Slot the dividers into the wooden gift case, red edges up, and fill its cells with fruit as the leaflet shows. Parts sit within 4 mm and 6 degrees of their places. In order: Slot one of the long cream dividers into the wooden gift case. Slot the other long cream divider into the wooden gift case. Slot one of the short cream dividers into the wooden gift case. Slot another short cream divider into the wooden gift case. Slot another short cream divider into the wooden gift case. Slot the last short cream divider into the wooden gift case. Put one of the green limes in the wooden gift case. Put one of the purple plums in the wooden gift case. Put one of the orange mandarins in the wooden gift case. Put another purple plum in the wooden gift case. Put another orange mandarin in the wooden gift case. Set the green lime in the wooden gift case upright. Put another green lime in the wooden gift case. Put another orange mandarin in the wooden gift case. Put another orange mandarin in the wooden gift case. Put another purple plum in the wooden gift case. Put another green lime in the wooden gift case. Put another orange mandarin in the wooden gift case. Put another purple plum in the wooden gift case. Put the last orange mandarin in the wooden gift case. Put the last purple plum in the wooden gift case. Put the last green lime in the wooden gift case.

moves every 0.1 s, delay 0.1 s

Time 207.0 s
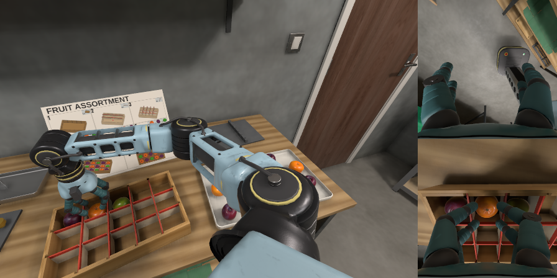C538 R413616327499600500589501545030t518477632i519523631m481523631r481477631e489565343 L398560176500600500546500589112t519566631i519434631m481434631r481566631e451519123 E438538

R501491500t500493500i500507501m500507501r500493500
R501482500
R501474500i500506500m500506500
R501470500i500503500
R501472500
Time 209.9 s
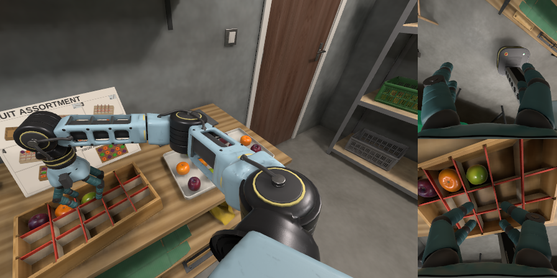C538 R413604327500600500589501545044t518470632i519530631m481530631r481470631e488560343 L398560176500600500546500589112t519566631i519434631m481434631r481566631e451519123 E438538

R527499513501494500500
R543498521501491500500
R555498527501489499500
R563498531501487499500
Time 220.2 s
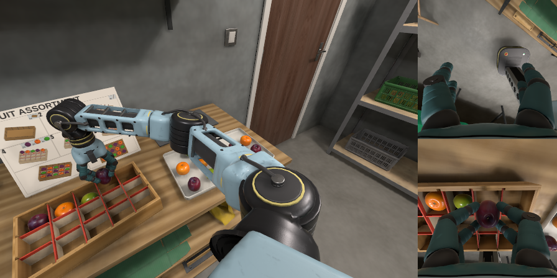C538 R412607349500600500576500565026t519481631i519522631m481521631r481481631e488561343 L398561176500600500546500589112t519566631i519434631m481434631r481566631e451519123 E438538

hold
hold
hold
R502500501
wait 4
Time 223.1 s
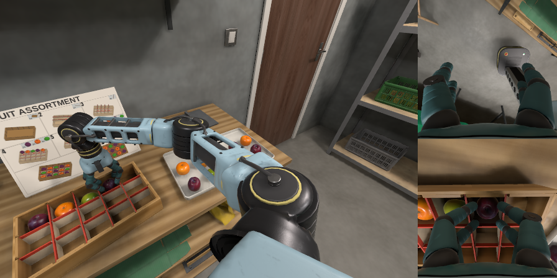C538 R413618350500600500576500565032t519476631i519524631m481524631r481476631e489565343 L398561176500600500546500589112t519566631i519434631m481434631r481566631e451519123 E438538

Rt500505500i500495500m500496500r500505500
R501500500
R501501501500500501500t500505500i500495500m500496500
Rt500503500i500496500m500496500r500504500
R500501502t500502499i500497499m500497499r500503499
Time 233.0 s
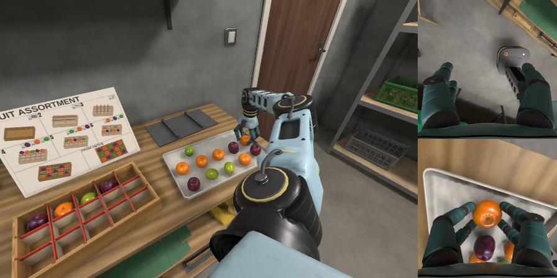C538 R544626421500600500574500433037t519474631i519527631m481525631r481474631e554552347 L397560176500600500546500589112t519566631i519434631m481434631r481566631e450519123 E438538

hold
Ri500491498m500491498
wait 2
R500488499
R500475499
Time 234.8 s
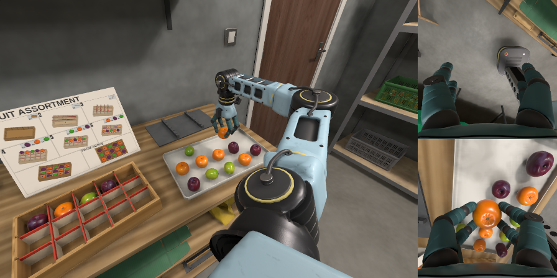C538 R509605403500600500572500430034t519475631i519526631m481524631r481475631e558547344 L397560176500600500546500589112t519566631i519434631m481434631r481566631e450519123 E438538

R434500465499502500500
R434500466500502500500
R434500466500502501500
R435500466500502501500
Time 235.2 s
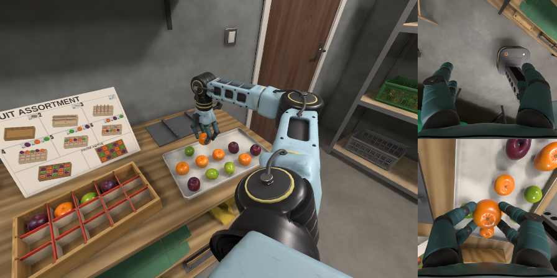C538 R491605394501600500570500429034t519475631i519526631m481524631r481475631e551551349 L397560176500600500546500589112t519566631i519434631m481434631r481566631e451519123 E438538

R435499466500502501500
R435499466500502501500
R435499466500502501500
R435499466500502501500
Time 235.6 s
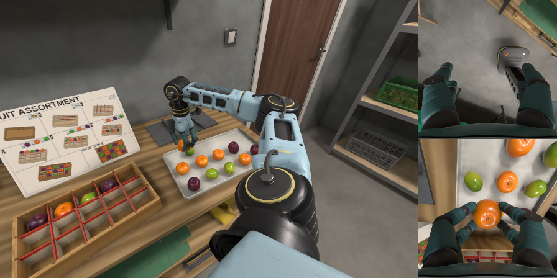C538 R471605384500600500569500427034t519475631i519526631m481524631r481475631e538556352 L397560176500600500546500589112t519566631i519434631m481434631r481566631e451519123 E438538

R435500466500502501500e447510506
R435500466500502501500
R435500466500502500500
R436499467500502500500
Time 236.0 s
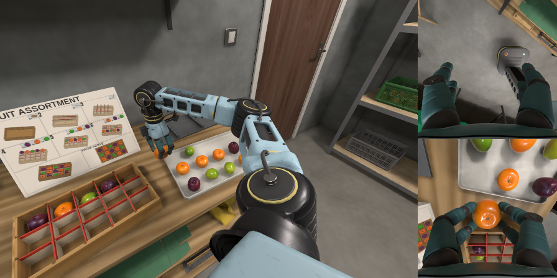C538 R451605373500600500567500426034t519475631i519526631m481524631r481475631e522559354 L397560176500600500546500589112t519566631i519434631m481434631r481566631e451519123 E438538

R439502468500502501500
R444505470
R455509476
R467510482
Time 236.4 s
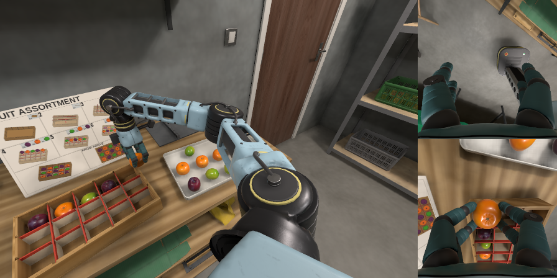C538 R432606364500600499566499425034t519475631i519526631m481524631r481475631e505561351 L398561176500600500546500589112t519566631i519434631m481434631r481566631e451519123 E438538

R480509489
hold
hold
hold
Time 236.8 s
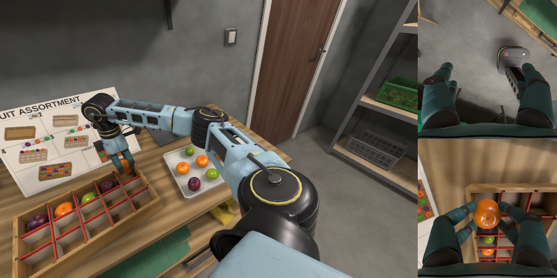C538 R425609360500600500565500424034t519475631i519526631m481524631r481475631e501562349 L398561176500600500546500589112t519566631i519434631m481434631r481566631e451519123 E438538

hold
hold
Ri501487496m501488496r501512497
hold
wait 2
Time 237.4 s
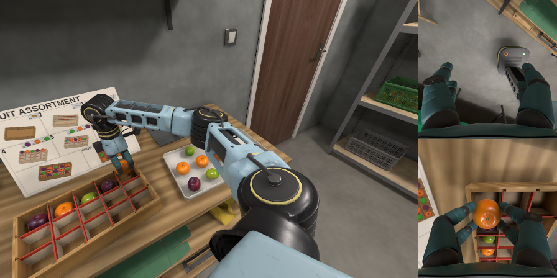C538 R425609360499600500565500424034t519475631i519525631m481524631r481475631e501562349 L398561176500600500546500589112t519566631i519434631m481434631r481566631e451519123 E438538

hold
R502499500
hold
hold
R502499500
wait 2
R501508500500501499500
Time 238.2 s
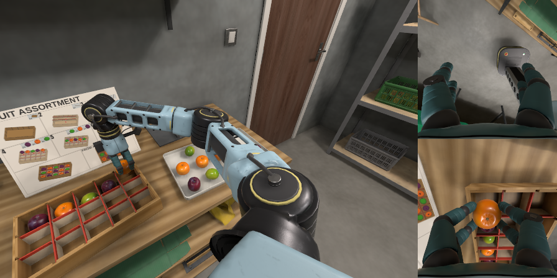C538 R425609361499600500565500424034t519475631i519525631m481524631r481475631e501562349 L398561176500600500546500589112t519566631i519434631m481434631r481566631e451519123 E438538

R501515500
R501520500
R501518499t499505499i501490498m501491498r501509498
R501512499t500502499i500497499m500497499r500503499
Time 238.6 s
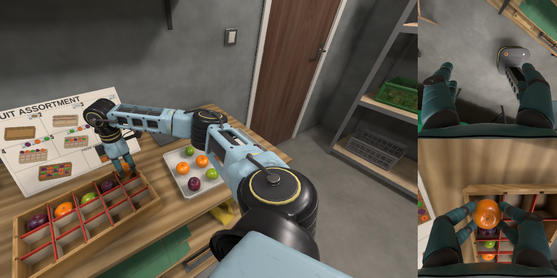C538 R425615361500600500565499424035t519475631i519526631m481524631r481475631e501564349 L398561176500600500546500589112t519566631i519434631m481434631r481566631e451519123 E438538

Rt500499500i500501500m500501500r500499500
Rt500497500i500503500m500503500r500497500
hold
hold
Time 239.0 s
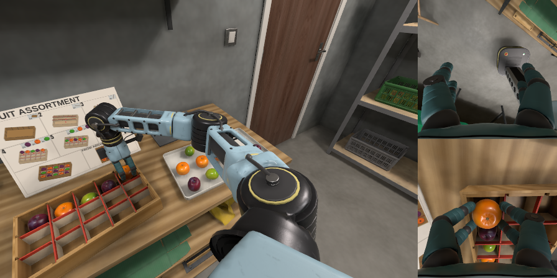C538 R425616360500600500565500424040t519472631i519528631m481527631r481472631e501564349 L398561176500600500546500589112t519566631i519434631m481434631r481566631e451519123 E438538

Rm500502500
Rm500502500r500499500
Rt500499500i500501500
hold
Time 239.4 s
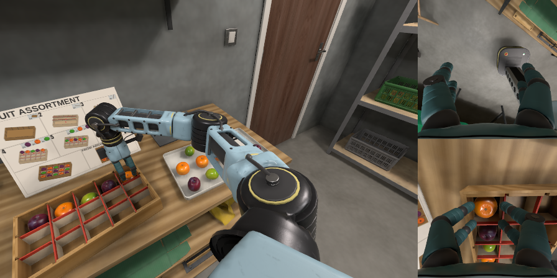C538 R425616360500600500565500424042t519471631i519529631m481529631r481471631e501564349 L398561176500600500546500589112t519566631i519434631m481434631r481566631e451519123 E438538

Rm500501500
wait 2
R501499500t500511500i500489500m500488500r500511500
R501498500500496500500
R501498500500478500500t500506500i500495500m500495500r500505500
R501498500500457500500t500503499i500494498m500494498r500506498
R501499500500440500500t500503500i500496500m500497500r500503500
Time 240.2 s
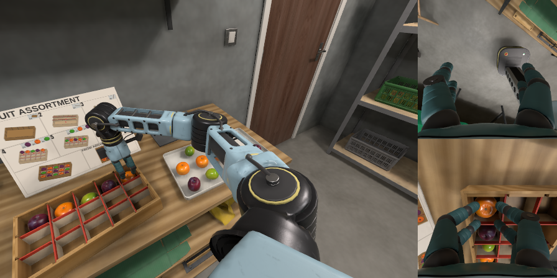C538 R425615361500600500573500431025t519480631i519521631m481520631r481479631e501564349 L398561176500600500546500589112t519566631i519434631m481434631r481566631e451519123 E438538

R501499500500431500500t500502499i500496499m500496499r500504499
R501500499500428500500t500504499i500493498m500493498r500507498
R501500499500427500500t500501501i500500501m500500501r500501501
R501499500500427501500t500501500i500498500m500498500r500502500
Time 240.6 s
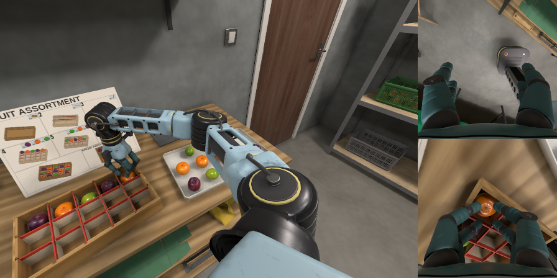C538 R425615360501600500600499496015t519483630i519515629m481515629r481485629e501563349 L398561176500600500546500589112t519566631i519434631m481434631r481566631e451519123 E438538

R501500500500430501500t500499502i500502502m500503502r500497502
R501503500500448501500t500499501m500502501r500498501
R501507500500469500500
R500510500
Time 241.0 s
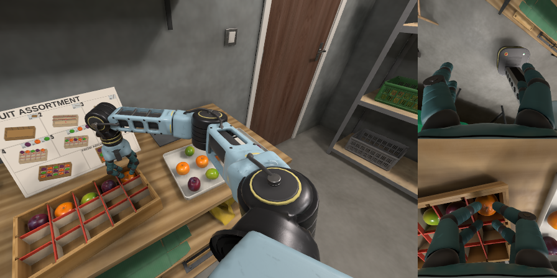C538 R425616361500600500580500560018t519483631i519516631m481516631r481484631e501563349 L398561176500600500546500589112t519566631i519434631m481434631r481566631e451519123 E438538

R500511500500495500500
R500510500
R501508500
hold
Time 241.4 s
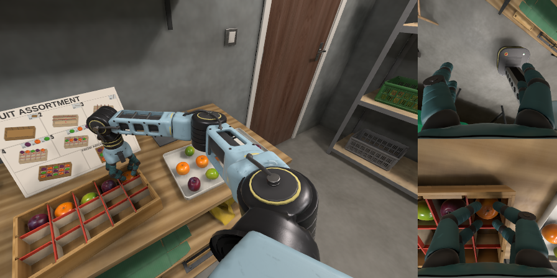C538 R425619361500600500576500565018t519483631i519517631m481517631r481483631e501564349 L398561176500600500546500589112t519566631i519434631m481434631r481566631e451519123 E438538

R502503499
R502501498
R503501498
R503500498t499501499
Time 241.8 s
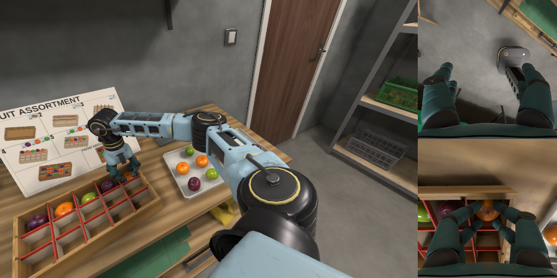C538 R425620360500600500576500566018t519482631i519517631m481517631r481483631e501564349 L398561176500600500546500589112t519566631i519434631m481434631r481566631e451519123 E438538

hold
hold
R502500499i500501500
hold
hold
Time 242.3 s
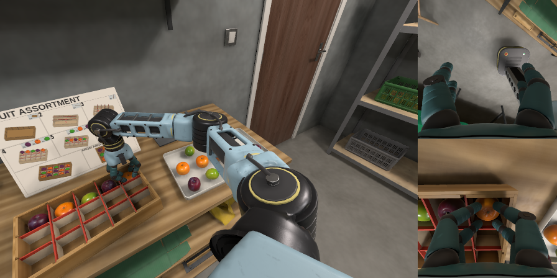C538 R426620360500600500576500565018t518483631i519517631m481517631r481483631e502564349 L398561176500600500546500589112t519566631i519434631m481434631r481566631e451519123 E438538

hold
R501497500t501493500i500508499m500508500r500494500
R501493500t501492500i500509499m500509500
R500490501t500494501i500510500m500510500
R500489502t500499500m500508500
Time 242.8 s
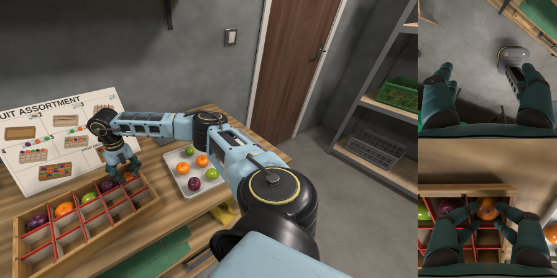C538 R425619360500600500576500565030t519476631i519523630m481523631r481478631e502564349 L398561176500600500546500589112t519566631i519434631m481434631r481566631e451519123 E438538

R500491502
Rt500501500
Rm500502500
Ri500500501
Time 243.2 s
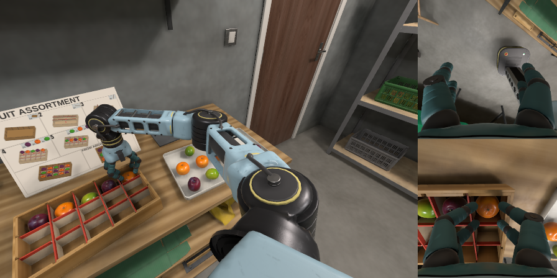C538 R425617360500600500576500565033t519477631i519526631m481527631r481477631e501563349 L398561176500600500546500589112t519566631i519434631m481434631r481566631e451519123 E438538

Ri500497500m500500501
hold
Ri500497500m500499501
Rm500498500
Rm500498500
Rm500498500
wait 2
R501488500
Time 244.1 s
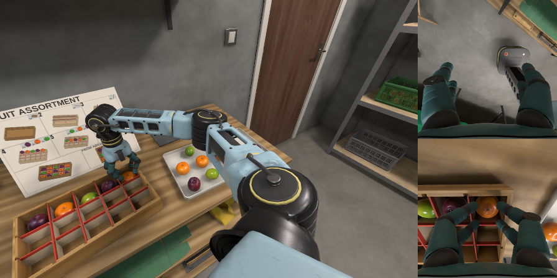C538 R425617360500600500576500565030t519477631i519523631m481524631r481477631e501563349 L398561176500600500546500589112t519566631i519434631m481434631r481566631e451519123 E438538

R500478499
R498473497500504500500
R495477494500509500500
R492484492500515500500
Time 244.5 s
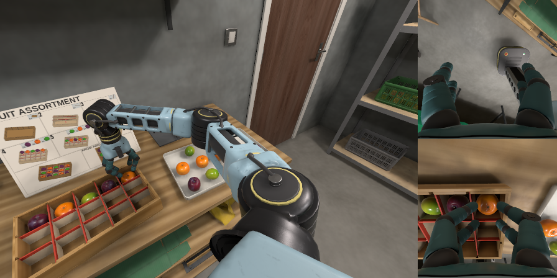C538 R425611360500600500577500564030t519477631i519523631m481524631r481477631e500561349 L398561176500600500546500589112t519566631i519434631m481434631r481566631e451519123 E438538

R490490491500520500500
R489495489500523500500
R488497489500524500500
R488499488500525500500
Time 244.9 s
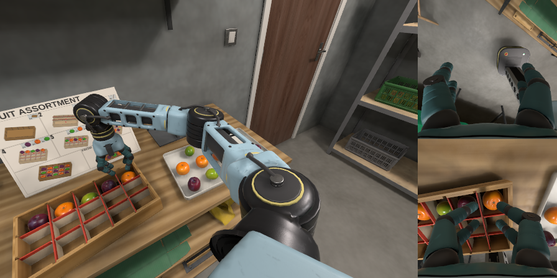C538 R421608357500600500588500547030t519477631i519523631m481524631r481477631e497560348 L398561176500600500546500589112t519566631i519434631m481434631r481566631e451519123 E438538

R487499488500525501500
R487499488500525501500
R487499488500525501500
R487499487500525500500
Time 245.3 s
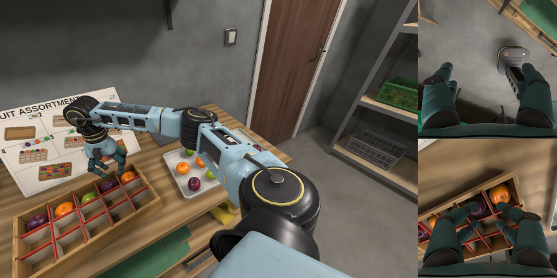C538 R417608353500600500598500518030t519477631i519523631m481524631r481477631e493561346 L398561176500600500546500589112t519566631i519434631m481434631r481566631e451519123 E438538

R487500487500525500500
R487500487500525500500
R487500488500525500500
R487499488500525500500
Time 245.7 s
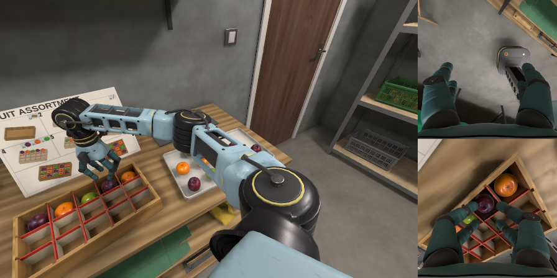C538 R412608349500600500600500491030t519477631i519523631m481524631r481477631e488561343 L398561176500600500546500589112t519566631i519434631m481434631r481566631e451519123 E438538

R487499488500525500500
R487499488500525500500
R487500488501525501500
R487500488501525501500
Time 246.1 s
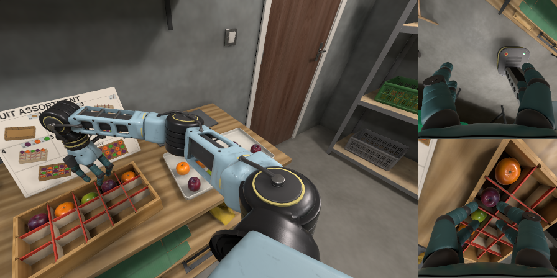C538 R409608346500600500595500468030t519477631i519523631m481524631r481477631e484561340 L398561176500600500546500589112t519566631i519434631m481434631r481566631e451519123 E438538

R487500487500525501500
R487500488500525500500
R487500488500525500500
R489501490500524500500
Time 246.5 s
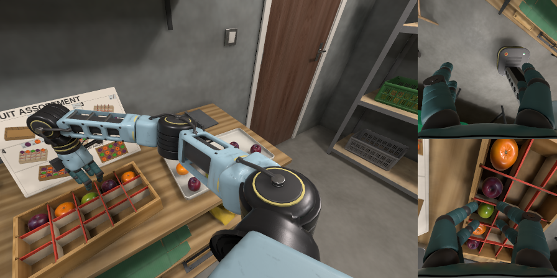C538 R404608342500600500583500444030t519477631i519523631m481524631r481477631e480561337 L398561176500600500546500589112t519566631i519434631m481434631r481566631e451519123 E438538

R491504491500522500500
R492510492500517501500
R494517493500512500500
R496522495
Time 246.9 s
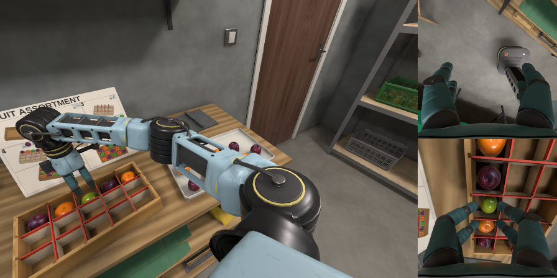C538 R401610340500600500568500427030t519477631i519523631m481524631r481477631e477561334 L398561176500600500546500589112t519566631i519434631m481434631r481566631e451519123 E438538

R499523498
R500518499
hold
hold
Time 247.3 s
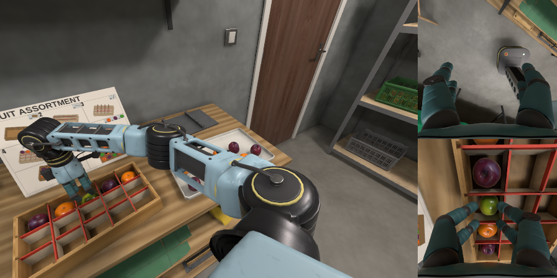C538 R400616339501600500565500424030t519477631i519523631m481524631r481477631e476564333 L398561176500600500546500589112t519566631i519434631m481434631r481566631e451519123 E438538

hold
hold
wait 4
R502500500500501501500t500512500i500488500m500487500r500512500
R502501500500502501500t500503499i500495499m500494498r500505499
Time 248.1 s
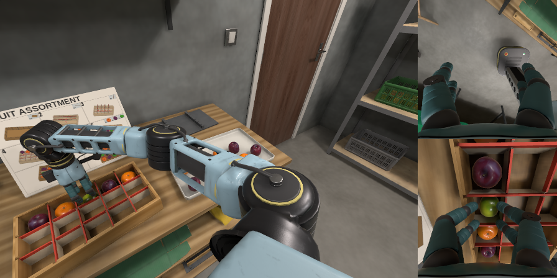C538 R400617339500600500565500424026t519479631i519521631m481522632r481479631e476564333 L398561176500600500546500589112t519566631i519434631m481434631r481566631e451519123 E438538

R503502500t500504500i500496500m500495500r500504500
R503503499500503500500t500505500i500495500m500494500r500505500
R503503499500503500500t500504500i500496500m500496500r500504500
R503503499500503500500t500505500i500495500m500495500r500505500
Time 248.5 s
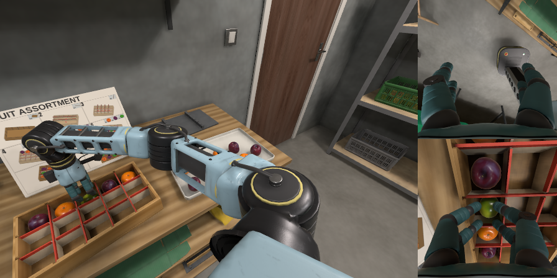C538 R400618339500600500563500423014t519485631i519515631m481515631r481485631e477565333 L398561176500600500546500589112t519566631i519434631m481434631r481566631e451519123 E438538

R503503500500503500500t500502499i500497499m500496499r500503499
R504503500500503500500t500505498i500492497m500492497r500508497
R504503500500503501500t500502499i500498499m500497499r500502499
R503503499500503501500t500504499i500494498m500494498r500506498
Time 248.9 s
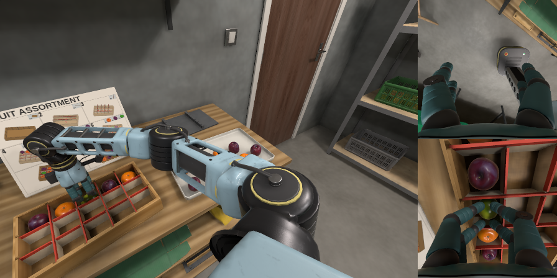C538 R401619338500600500561500421003t519490630i519509630m481508630r481491630e478565334 L398561176500600500546500589112t519566631i519434631m481434631r481566631e451519123 E438538

R503504499t500505498i500492497m500492497r500508497
R502504500t500499501i500501501m500501501r500499501
R501503501500498500500t500497502i500505502m500505502r500496502
R500502501500496500500
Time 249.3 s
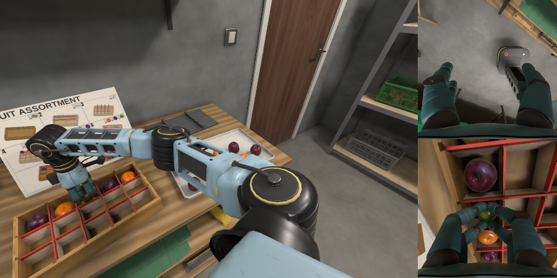C538 R401620338499600500559501419000t519491630i519507629m481507630r481493629e478566335 L398561176500600500546500589112t519566631i519434631m481434631r481566631e451519123 E438538

R499502502500495500500r500496502
R498501502500494500500r500496502
R499501502500494500500
R499500502500494500500
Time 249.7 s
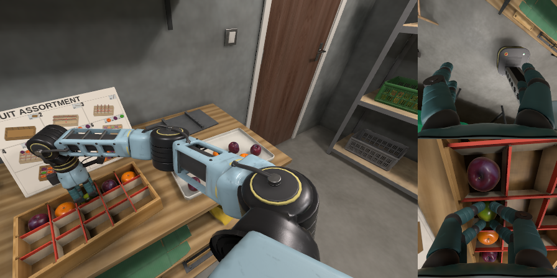C538 R400620339499600500563501423005t519489631i519511630m481511631r481489631e477566334 L398561176500600500546500589112t519566631i519434631m481434631r481566631e451519123 E438538

hold
R500500501500497500500
Ri500500501
Rr500501500
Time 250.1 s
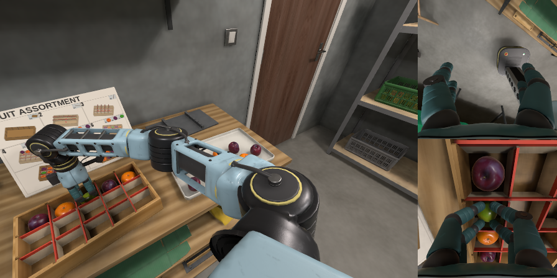C538 R400620339499600500567501426006t519489631i519511631m481511631r481487632e477565333 L398561176500600500546500589112t519566631i519434631m481434631r481566631e451519123 E438538

hold
Rr500502499
hold
Ri500499500r500502499
Rt500498500i500501500m500502500r500500499
R501498500t500488500i500513499m500512500r500488499
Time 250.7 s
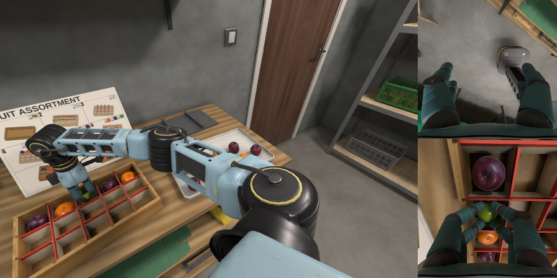C538 R400620339499600500567501426007t519489631i519512632m481511631r481488631e477565333 L398561176500600500546500589112t519566631i519434631m481434631r481566631e451519123 E438538

R501494500i500515499r500486499
R502490499i500511499r500490500
R502488499t500493500i500504500
R501490499r500497501
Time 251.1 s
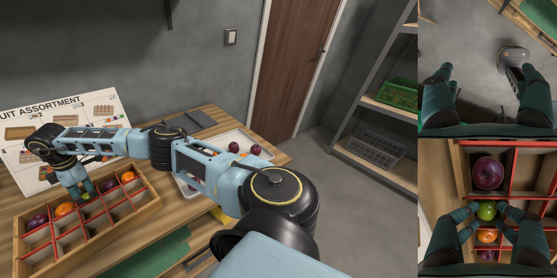C538 R400618339499600500567501426031t519478631i519524631m481522631r481477631e477565334 L398561176500600500546500589112t519566631i519434631m481434631r481566631e451519123 E438538

Rt500499500i500499500r500499500
Ri500499500
Rt500501500r500501500
hold
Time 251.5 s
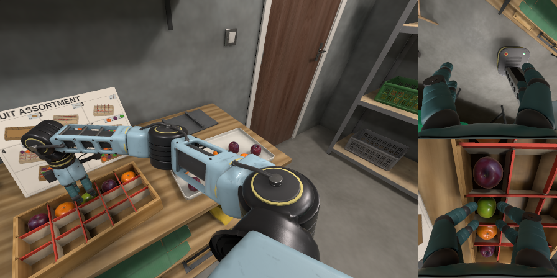C538 R400617339499600500567501426031t519476631i519524631m481523631r481477631e477564334 L398561176500600500546500589112t519566631i519434631m481434631r481566631e451519123 E438538

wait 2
R502486500t500494500i500507500m500507500r500493500
R503474501
R511464507500498500500
R521464514501496500500
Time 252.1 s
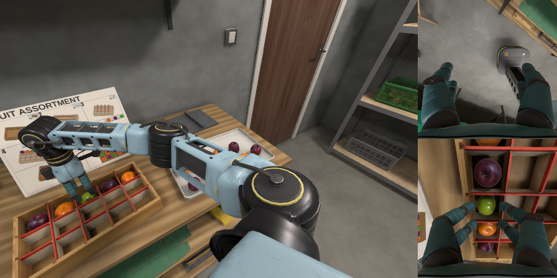C538 R401611339499600501567501426042t519471631i519529631m481529631r481471631e478562335 L398561176500600500546500589112t519566631i519434631m481434631r481566631e451519123 E438538

R536472525501494500500t500499500i500501500
R549484534502491500500
R557493541502489500500
R562497544502488500500
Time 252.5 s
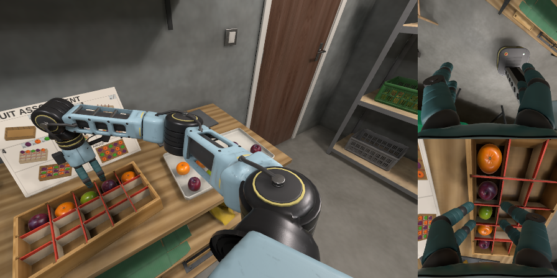C538 R412604348498600503573503432044t519470631i519530631m481530631r481470631e490560344 L398561176500600500546500589112t519566631i519434631m481434631r481566631e451519123 E438538

R564499545502488500500
R564499545502488500500
R564500545502488499500
R564499545502489499500
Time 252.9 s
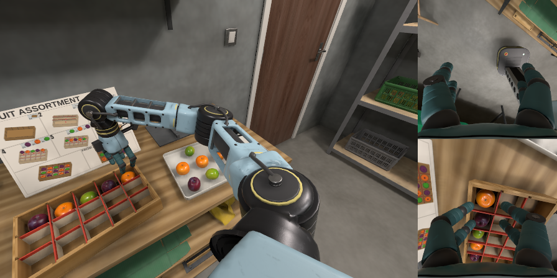C538 R431604362497600505581505442044t519470631i519530631m481530631r481470631e508560352 L398561176500600500546500589112t519566631i519434631m481434631r481566631e451519123 E438538

R564500544502489500500
R563499544503489500500
R563499544503488500500
R563498544503488500500
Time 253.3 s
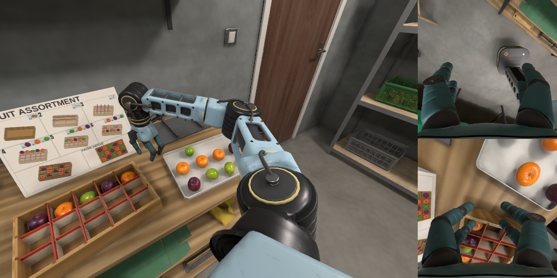C538 R450604376496600507588507452044t519470631i519530631m481530631r481470631e526558354 L398560176500600500546500589112t519566631i519434631m481434631r481566631e451519123 E438538

R563499544503488500500
R562500544502489500500
R558506542502490500500
R552513538502491500500
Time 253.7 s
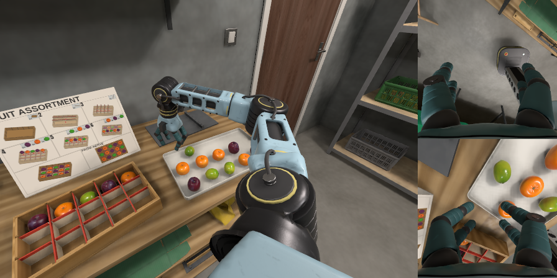C538 R471605392494599509593509465044t519470631i519530631m481530631r481470631e540555352 L397560176500600500546500589112t519566631i519434631m481434631r481566631e451519123 E438538

R540519530
R528520522
R517515513
hold
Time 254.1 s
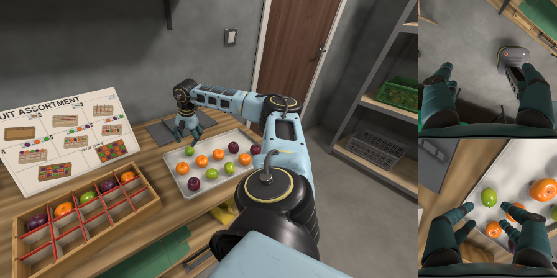C538 R479611399494599509595509469044t519470631i519530631m481530631r481470631e546553350 L397560176500600500546500589112t519566631i519434631m481434631r481566631e451519123 E438538

R504503502
hold
hold
hold
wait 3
